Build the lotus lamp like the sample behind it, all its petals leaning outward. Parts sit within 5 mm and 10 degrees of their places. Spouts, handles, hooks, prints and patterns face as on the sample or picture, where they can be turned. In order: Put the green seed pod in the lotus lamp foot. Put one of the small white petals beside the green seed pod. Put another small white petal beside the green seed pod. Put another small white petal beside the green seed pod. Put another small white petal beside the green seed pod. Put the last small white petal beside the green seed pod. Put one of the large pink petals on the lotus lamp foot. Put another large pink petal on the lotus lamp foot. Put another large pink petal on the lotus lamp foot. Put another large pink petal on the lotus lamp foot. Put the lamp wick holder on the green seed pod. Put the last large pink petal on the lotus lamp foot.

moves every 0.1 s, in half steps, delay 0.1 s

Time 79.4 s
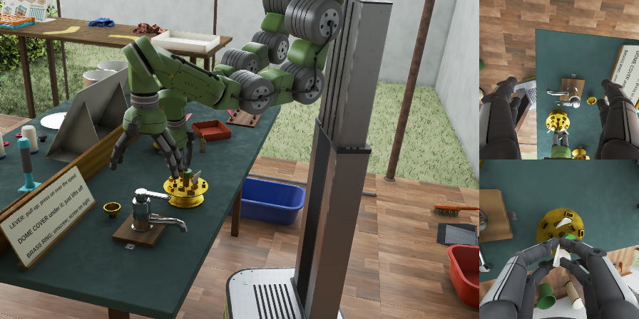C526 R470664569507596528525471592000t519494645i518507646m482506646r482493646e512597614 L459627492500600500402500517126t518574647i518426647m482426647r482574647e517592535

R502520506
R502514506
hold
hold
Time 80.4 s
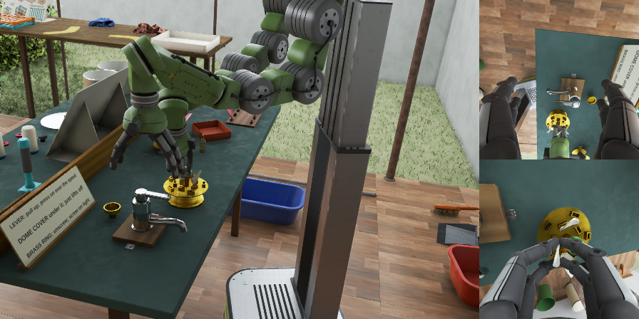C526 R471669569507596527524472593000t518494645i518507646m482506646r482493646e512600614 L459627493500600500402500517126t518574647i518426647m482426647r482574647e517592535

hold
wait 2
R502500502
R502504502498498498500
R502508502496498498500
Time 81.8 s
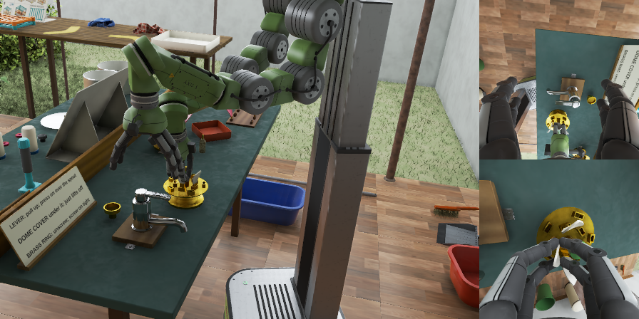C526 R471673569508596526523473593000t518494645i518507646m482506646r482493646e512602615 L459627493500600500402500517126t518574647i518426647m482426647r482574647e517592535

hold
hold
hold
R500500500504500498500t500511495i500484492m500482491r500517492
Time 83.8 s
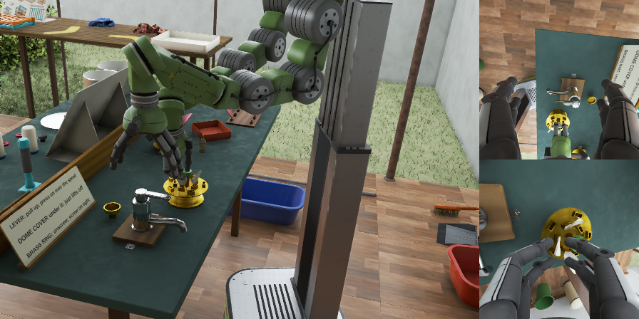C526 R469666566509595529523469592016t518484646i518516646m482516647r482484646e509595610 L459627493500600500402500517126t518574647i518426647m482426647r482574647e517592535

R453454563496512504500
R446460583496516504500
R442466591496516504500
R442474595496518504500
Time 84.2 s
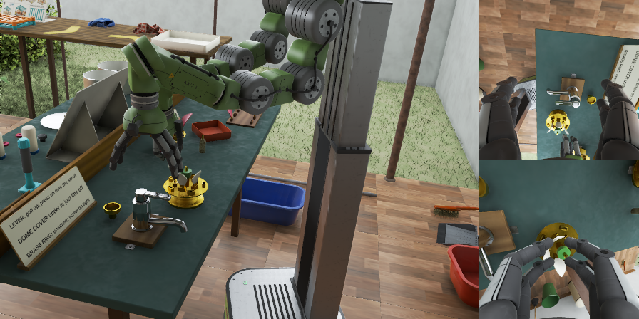C526 R460657577509596525532473591016t518484646i518516646m482517647r482484646e507594618 L459627493500600500402500517126t518574647i518426647m482426647r482574647e517592535

R444476597496518504500
R448480599498518504500
R452480601498516504500
R458482603496518506500
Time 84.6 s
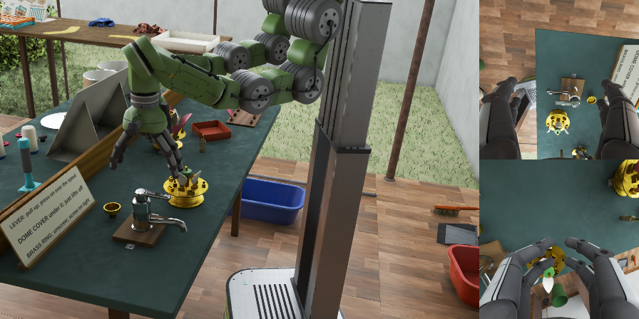C526 R448652596509597521544478587016t518484646i518516646m482517647r482484646e505595630 L459627493500600500402500517126t518574647i518426647m482426647r482574647e517592535

R462482607496520506500
R468484609498520506500
R474484609498520506500
R482486610496520508500
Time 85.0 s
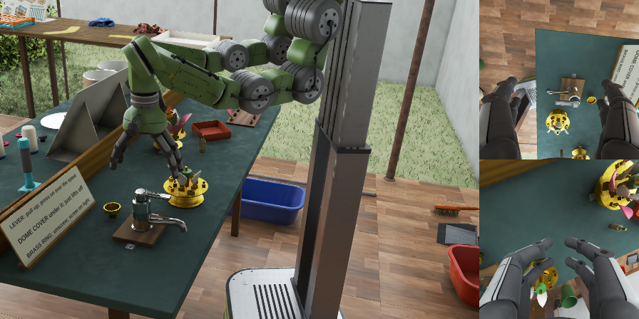C526 R440649618508598516556482581016t518484646i518516646m482517647r482484646e505595641 L459627493500600500402500517126t518574647i518426647m482426647r482574647e517592535

R489486612496520508500
R499488614498522508500
R507492614498522506500
R517494614496522506500
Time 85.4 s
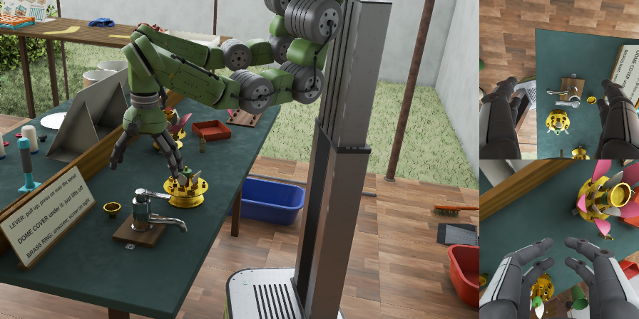C526 R438646640505599512568488572016t518484646i518516646m482517647r482484646e509597652 L459627493500600500402500517126t518574647i518426647m482426647r482574647e517592535

R525496613496522506500
R534500609496524506500
R538502607496524504500
R544502605496524504500
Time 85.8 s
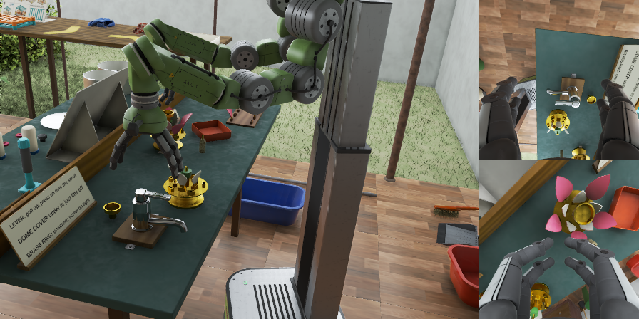C526 R443646663501600508580494560016t518484646i518516646m482517647r482484646e517600661 L459627493500600500402500517126t518574647i518426647m482426647r482574647e517592535

R548504603494524502500
R550506599494522502500
R550506591494522502500
R546506579496518500500
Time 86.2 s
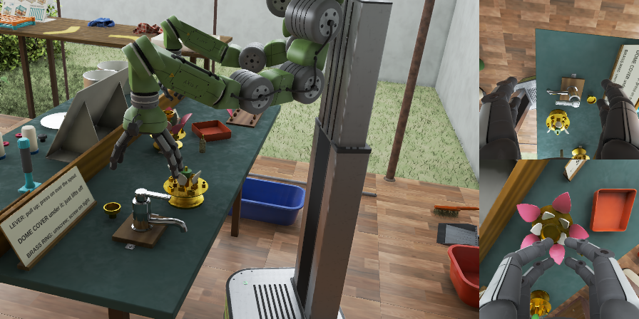C526 R452647684500600503589499546016t518484646i518516646m482517647r482484646e526602666 L459627493500600500402500517126t518574647i518426647m482426647r482574647e517592535

R539506563498516498500
R527502545498512498500
R519502528
R512500514500504500500
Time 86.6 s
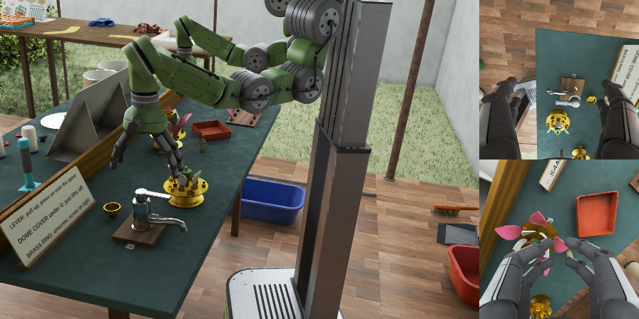C526 R460648697500600500593500535016t518484646i518516646m482517647r482484646e530603668 L459627493500600500402500517126t518574647i518426647m482426647r482574647e517592535

R506500506
hold
hold
hold
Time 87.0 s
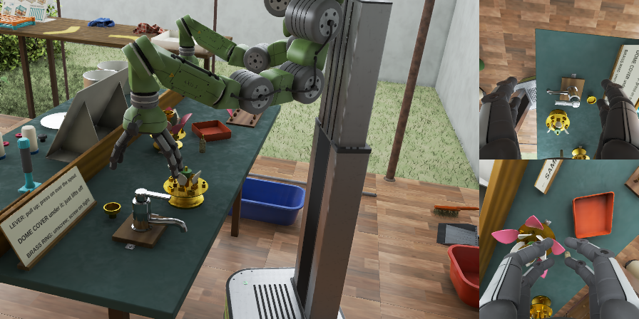C526 R462648699500600500594500534016t518484646i518516646m482517647r482484646e530603669 L459627493500600500402500517126t518574647i518426647m482426647r482574647e517592535

hold
hold
R502500498
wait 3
B500498498
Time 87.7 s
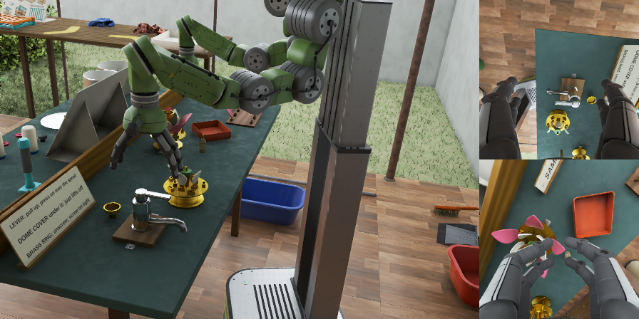C526 R462648698500600500594500534016t518484646i518516646m482517647r482484646e531603668 L459627493500600500402500517126t518574647i518426647m482426647r482574647e517592535

B500492493
B500484486
B500476479
B500468472
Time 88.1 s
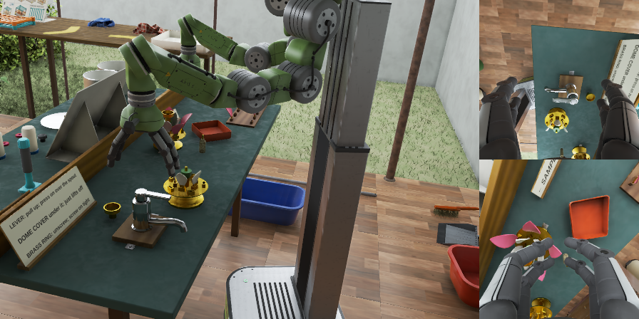C526 R463647704500600501595500531016t518484646i518516646m482517647r482484646e531603672 L455628499500600501402500520126t518574647i518426647m482426647r482574647e515592539

B499461465
B499454459
R502500504 B499448455
B498443450
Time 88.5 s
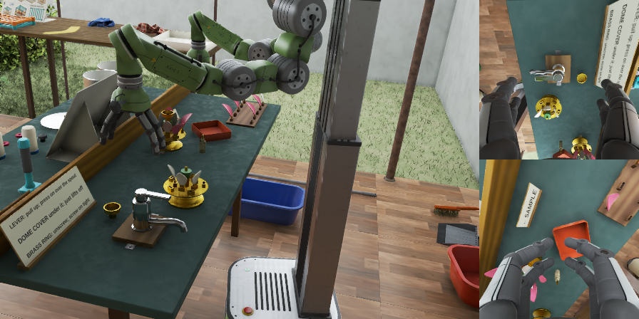C526 R472648733500600500598500521016t518484646i518516646m482517647r482484646e536603691 L442627529500600500405500530126t518574647i518426647m482426647r482574647e507592560

B497439446
B497435442
B498433440
B497432439
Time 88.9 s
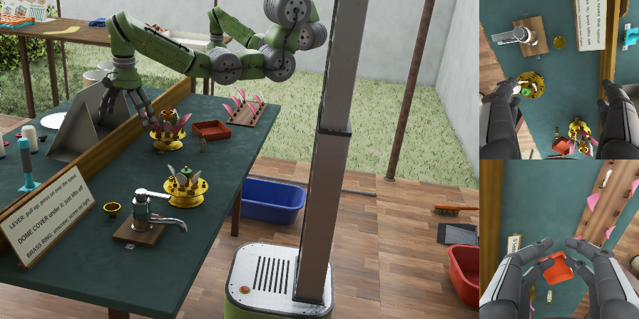C526 R491648772500600500600500506016t518484646i518516646m482517647r482484646e547603720 L430627575500600500410500544126t518574647i518426647m482426647r482574647e499592595

B497430438
B497430439
B497432440
B497435442
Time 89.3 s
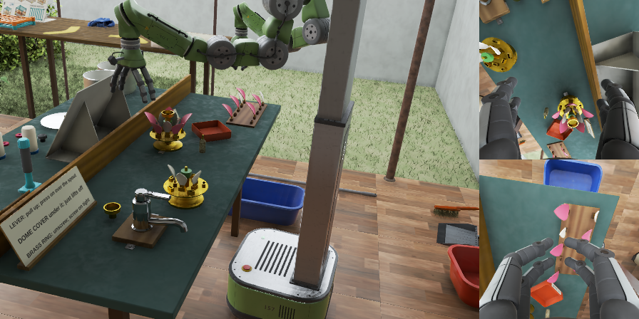C526 R519648812500600500599500488016t518484646i518516646m482517647r482484646e564603751 L424627629500600500420500559126t518574647i518426647m482426647r482574647e495592636

B498439446
B498442448
B498447453
B498453458
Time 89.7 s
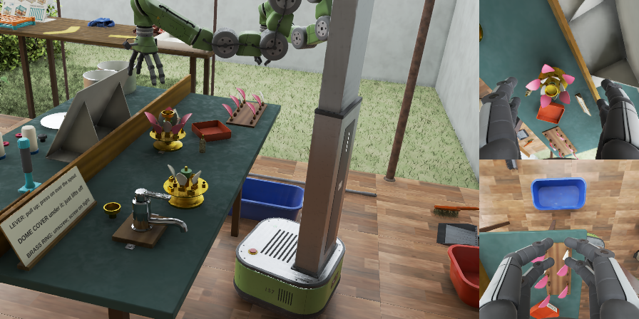C526 R549648844500600499596500473016t518484646i518516646m482517647r482484646e585603776 L428627678500600499430501571126t518574647i518426647m482426647r482574647e499592673

B499460465
B499468471
B500475478
B500483484
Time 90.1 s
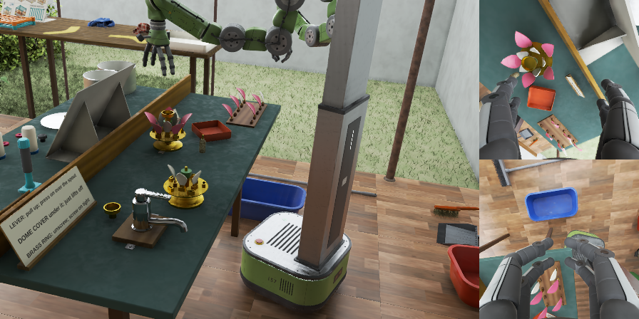C526 R570648860500600500593500464016t518484646i518516646m482517647r482484646e601603791 L434627706500600500437500578126t518574647i518426647m482426647r482574647e505592697

B501491492
hold
hold
hold
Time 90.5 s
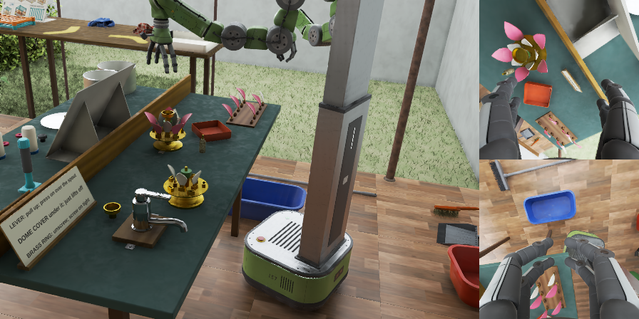C526 R575648863500600500593500462016t518484646i518516646m482517647r482484646e606603795 L435627713500600500439500579126t518574647i518426647m482426647r482574647e506592704

hold
hold
hold
R504500500500504500500 L506498508500504500500t500497500i500503500m500503500r500496500
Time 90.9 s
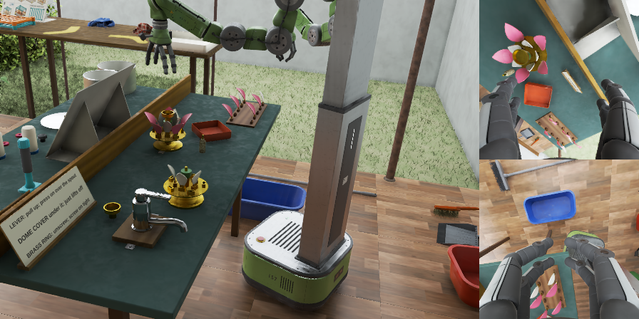C526 R574648863500600500593500462016t518484646i518516646m482517647r482484646e606603794 L435627712500600500438500579126t518574647i518426647m482426647r482574647e506592704

R502500498500506500500 L508502516500508500500t500491500i500509500m500509500r500491500
R502500496500506500500 L513508528500516498500t500488500i500512500m500512500r500488500
R502500496500506500500e500504500 L517512542500524498500t500490500i500511500m500511500r500489500e514492518
R502500496 L523514557500532498500t500493500i500511500m500511500r500489500
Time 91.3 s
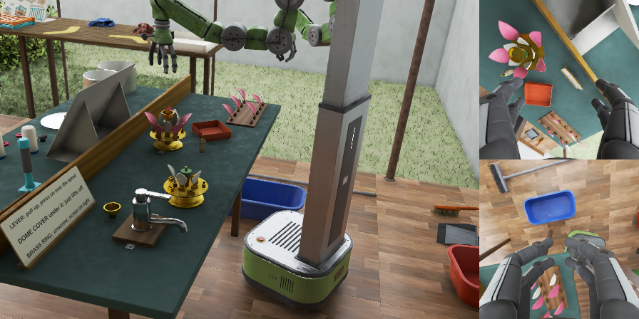C526 R575648863500600500591500459016t518484646i518516646m482517647r482484646e606603794 L436628716501600500445501584110t518563647i518437647m482437647r482563647e507592705

L527516567500538498500t500495500i500511500m500511500r500489500
L530518569500540496500t500495500i500511500m500511500r500489500
L530516571500538496500t500494500i500511500m500511500r500489500
L532518571500538496500t500493500i500511500m500511500r500489500
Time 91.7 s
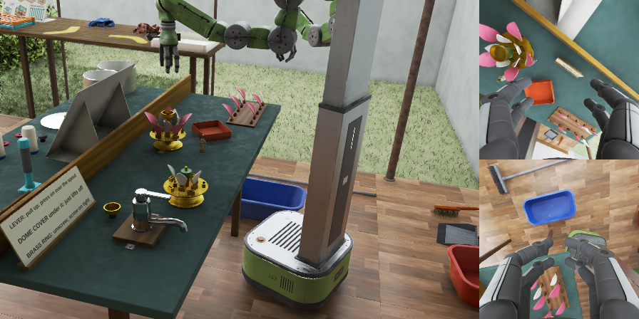C526 R575648862500600500591500458016t518484646i518516646m482517647r482484646e606604794 L442632730503600499469502595089t518556647i518450647m482450647r482550647e511592710

L532518569502538496500t500492500i500511500m500511500r500489500
L532518567502540494500t500491500i500512500m500512500r500488500
L534518567502540494500t500491500i500512500m500512500r500488500
L536518569502538494500t500491500i500512500m500512500r500488500
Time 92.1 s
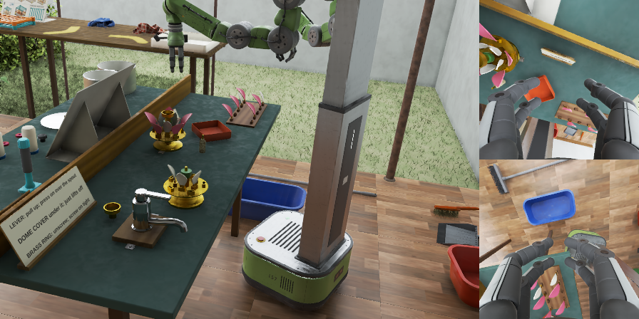C526 R575648862500600500591500458016t518484646i518516646m482517647r482484646e606604794 L448636744506600498496503600065t518545647i518464647m482464647r482536647e513593715

L538518569504538494500t500490500i500512500m500512500r500487500
L540518567504538494500t500488500i500513500m500513500r500487500
L543518565504538494500t500488500i500511500m500511500r500493500
L545518565504538492500t500487500i500506500m500506500r500494500
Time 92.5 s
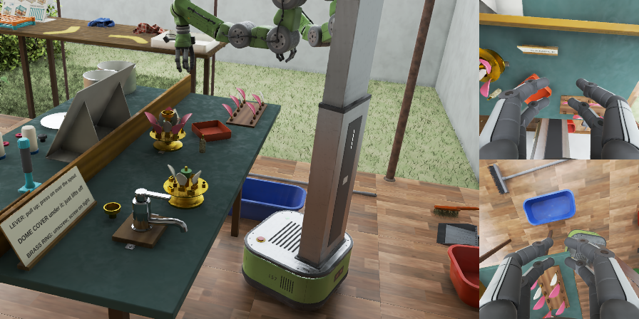C526 R575648862500600500591500458016t518484646i518516646m482517647r482484646e606604794 L457640758510599497523501597037t518532647i518478647m482478647r482521647e516593721

L547520565504538492500t500487500i500504500m500504500
L551520563506538492500t500495498i500508497m500508497r500491497
L555520563506538492500t500487495i500521491m500521491r500478491
L557518561506538492500t500496499i500503499m500504499r500496499
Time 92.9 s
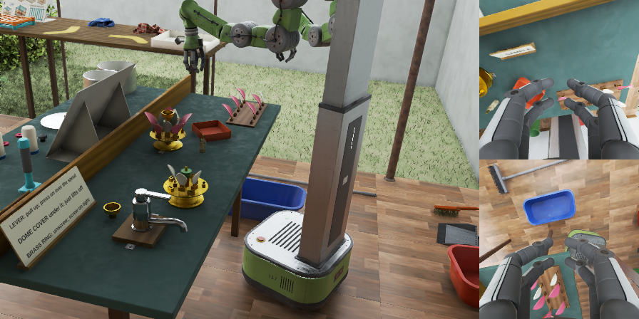C526 R575648862500600500591500458016t518484646i518516646m482517647r482484646e606604794 L467644771514599496549496587016t518519646i518487645m482487645r482514645e518594726

L559520559506538492500t500490497i500510496m500510496r500490496
L561520557506538492500t500504503i500488505m500490504r500510504
L563520555508538492500r500509503
L565520553508538490500m500491503
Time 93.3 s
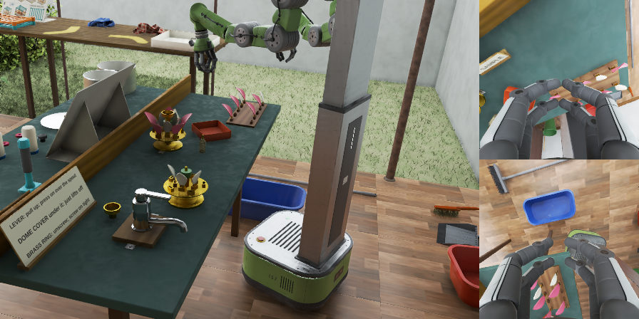C526 R575648862500600500591500458016t518484646i518516646m482517647r482484646e606604794 L479649784519598495570490570006t518513645i518491645m482490645r482510645e521595732

L565518551508538492500
L567518550508536492500
L571518548510536492500
L573518546510538490500
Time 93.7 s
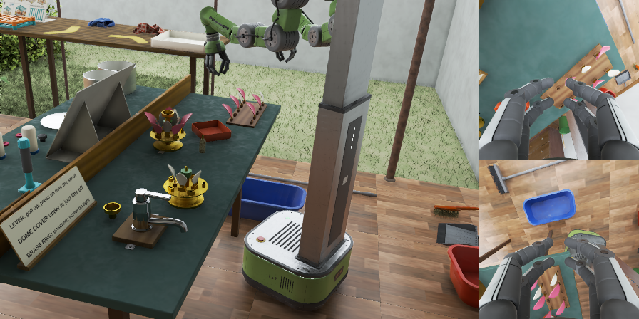C526 R575648862500600500591500458016t518484646i518516646m482517647r482484646e606604794 L493653795523597494586482549017t518517647i518484647m482484647r482516646e525596736

L573518544510538492500
L573518542510536492500
L575518540510536492500
L577518540510536490500
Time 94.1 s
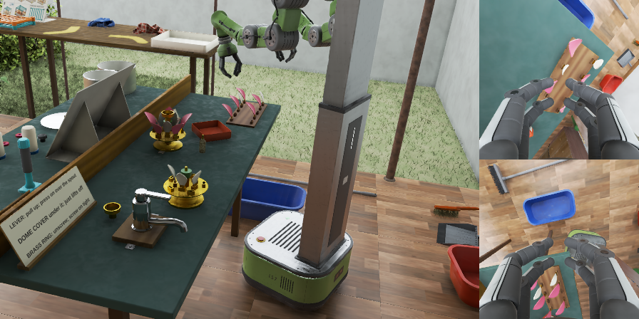C526 R575648863500600500591500458016t518484646i518516646m482517647r482484646e606604794 L508657804527596494594475523017t518517647i518484647m482484647r482516646e530598740

L577520538510536492500
L579522538510536492500
L579524536512536492500
L573528532510532492500
